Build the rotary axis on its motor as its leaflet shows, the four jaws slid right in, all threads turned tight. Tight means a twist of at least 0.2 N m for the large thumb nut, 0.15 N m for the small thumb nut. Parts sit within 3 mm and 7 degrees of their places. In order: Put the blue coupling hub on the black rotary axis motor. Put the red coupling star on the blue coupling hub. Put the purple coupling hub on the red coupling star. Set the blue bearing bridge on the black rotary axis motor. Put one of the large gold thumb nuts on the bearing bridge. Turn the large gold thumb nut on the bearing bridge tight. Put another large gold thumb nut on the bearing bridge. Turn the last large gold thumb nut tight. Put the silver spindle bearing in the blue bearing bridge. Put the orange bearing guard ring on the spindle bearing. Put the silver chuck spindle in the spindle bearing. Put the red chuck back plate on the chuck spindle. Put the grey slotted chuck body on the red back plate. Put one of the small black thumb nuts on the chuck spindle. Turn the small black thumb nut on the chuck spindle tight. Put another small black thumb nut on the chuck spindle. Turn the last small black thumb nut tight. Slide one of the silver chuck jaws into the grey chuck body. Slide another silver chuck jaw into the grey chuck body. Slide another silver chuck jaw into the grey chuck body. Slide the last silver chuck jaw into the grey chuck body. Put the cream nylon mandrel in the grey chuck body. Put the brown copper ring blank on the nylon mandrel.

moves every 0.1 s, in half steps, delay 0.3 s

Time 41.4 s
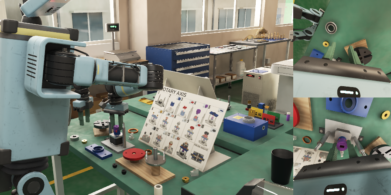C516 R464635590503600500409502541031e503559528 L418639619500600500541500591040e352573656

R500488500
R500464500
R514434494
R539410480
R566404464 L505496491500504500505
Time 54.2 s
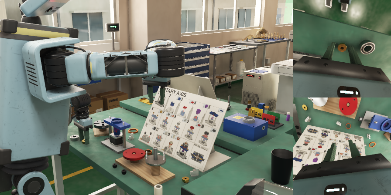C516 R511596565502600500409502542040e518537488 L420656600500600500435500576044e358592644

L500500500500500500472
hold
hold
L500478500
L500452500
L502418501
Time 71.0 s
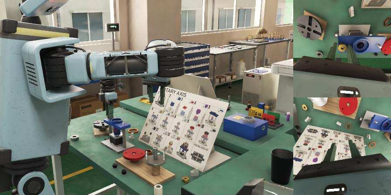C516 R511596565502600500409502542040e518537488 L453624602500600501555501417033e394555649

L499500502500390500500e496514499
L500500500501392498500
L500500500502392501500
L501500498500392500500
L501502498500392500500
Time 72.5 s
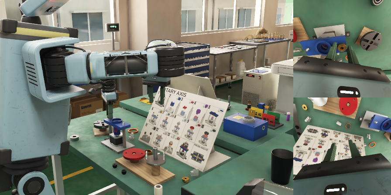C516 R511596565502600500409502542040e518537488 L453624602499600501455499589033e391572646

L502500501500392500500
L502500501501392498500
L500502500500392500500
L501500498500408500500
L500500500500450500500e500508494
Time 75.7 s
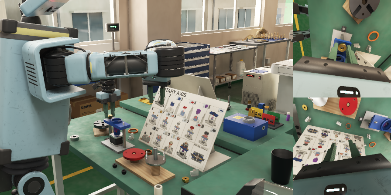C516 R511596565502600500409502542040e518537488 L453624602500600501580500560026e392564648

L499502502500608500500
L499502502500610500500
L499502502500610500500
L499502502500608500500
L499502502500608500500
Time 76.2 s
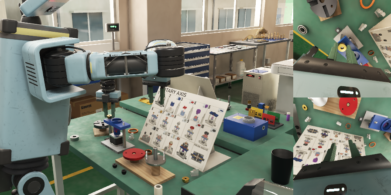C516 R511596565502600500409502542040e518537488 L453624602500600501589500455026e394558649

L499502502500608500500e506480500
L499502502500608500500
L498502501500608500500
L498502501500602500500
L498502501500564500500
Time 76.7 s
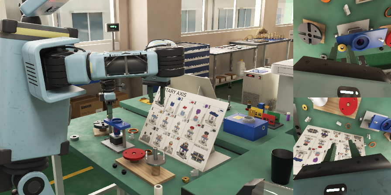C516 R511595565502600500409502542040e518537488 L453624602500600501510501401026e395553649

L498502501501524502500
hold
L499502502500500500500
hold
hold
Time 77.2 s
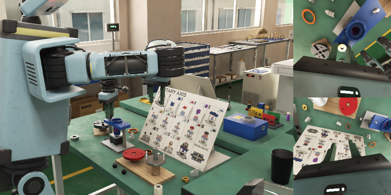C516 R511596565502600500409502542040e518537488 L453624602500600501462501408026e396552649

L498502501500498500510
L498502501500498500507
hold
hold
L502498501500492500500
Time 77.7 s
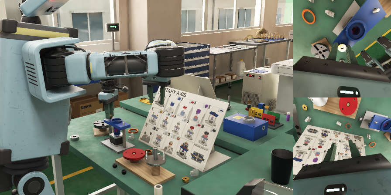C516 R511596565502600500409502542040e518537488 L453624602500600501462501407034e396552649

L502500501500456500500
L500500500500416500500e501506498
L500500500500396500500
L500500500502392501500
L501502498502390501500
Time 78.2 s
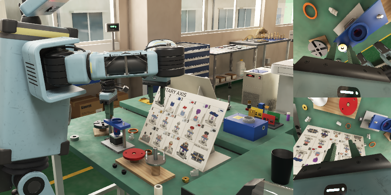C516 R511596565502600500409502542040e518537488 L453624602500600501493501400033e395553649

L501500498500392500500
L500500500501392498500e496512501
L499500502500392500500
L500500500500392500500
L501500498500390500500
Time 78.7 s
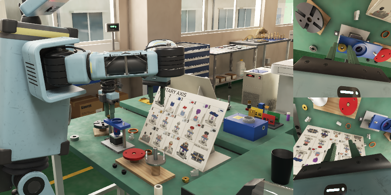C516 R511596565502600500409502542040e518537488 L453624602500600501574501433033e394557649

L501500498502390501500
L500500500500392500500e497514497
L500500500500392500500
L500500500500392500500
L500500500500392500500
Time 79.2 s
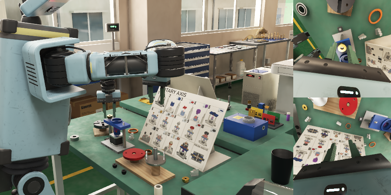C516 R511595565502600500409502542040e518537488 L453624602499600501593500537033e393562648

L500500500500392500500
L500500500502392501500e497518495
L500500500502392501500
L500500500501392498500
L501502498501390498500
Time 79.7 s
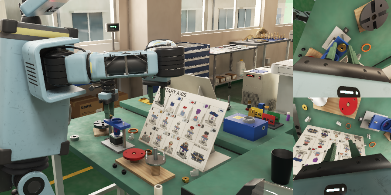C516 R511596565502600500409502542040e518537488 L453624602499600501519499598033e392567647

L500500500500390500500e496520493
L500500500500392500500
L502500501500392500500
L501502498500392500500
L500500500500392500500e494524490
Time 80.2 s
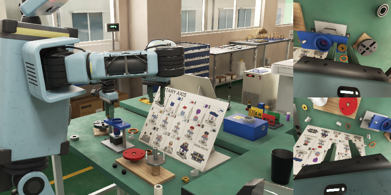C516 R511595565502600500409502542040e518537488 L453624602500600501427499568033e390573645

L500500500501392498500
L500498500501392498500
L500500500500398500500
L500500500500436500500
hold
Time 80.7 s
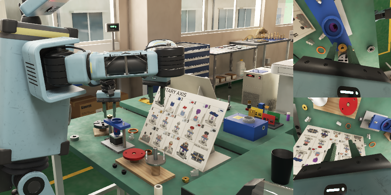C516 R511596565502600500409502542040e518537488 L453624602500600501401500485033e389579643

hold
L500502500500500500486
hold
L500500500
hold
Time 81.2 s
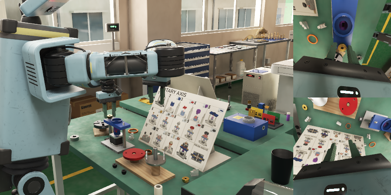C516 R511596565502600500409502542040e518537488 L453624602500600501414500449031e388584640

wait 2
L502500501500544500500e504480509
L502500501500590500500
L500500500500608500500
L500500500500608500500
L500500500500608500500e508470515
